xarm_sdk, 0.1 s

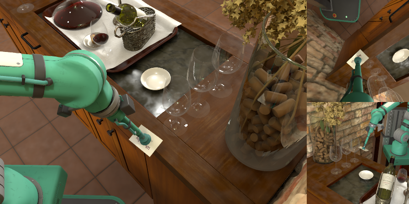R 208 -383 63, 11 -32 -94, 97 25 3, 0. Camera -121 -445 680, 59 6 -80, 3 -100 -5
arm.set_servo_cartesian([207.6, -383.1, 63.5, 178.2, 19.4, 103.7])
arm.set_gripper_position(0)

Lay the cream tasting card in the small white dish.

arm.set_servo_cartesian([249.9, -354.9, 64.3, 174.8, 20.0, 103.0])
